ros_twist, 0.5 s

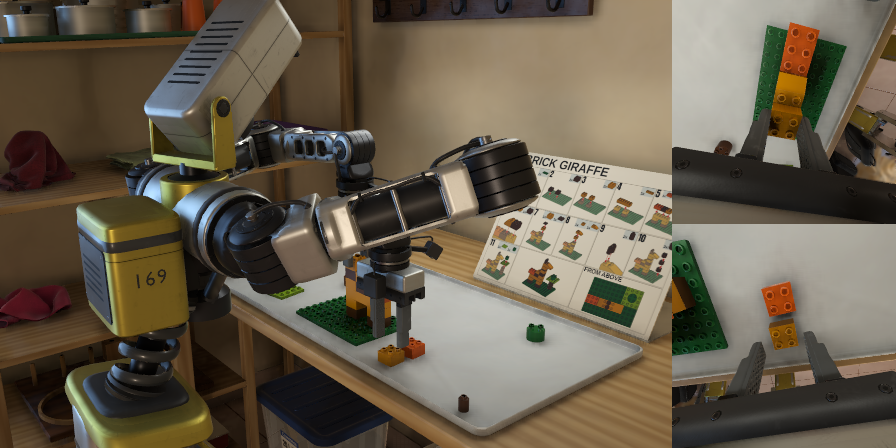R 303 -139 53, 0 0 -100, 14 -99 0, 45. L 361 42 126, 0 0 -100, -100 -5 0, 30. Base. Camera -346 -1005 549, 52 81 -27, 84 -54 -3

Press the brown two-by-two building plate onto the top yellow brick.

right_twist: {linear: {x: 0.000, y: 0.000, z: 0.000}, angular: {x: 0.00, y: 0.00, z: 0.00}}
right_gripper: {position: 0.045}
left_twist: {linear: {x: 0.002, y: 0.002, z: 0.021}, angular: {x: 0.00, y: 0.00, z: 0.00}}
left_gripper: {position: 0.042}
cmd_vel: {linear: {x: 0.000, y: 0.000}, angular: {z: 0.000}}
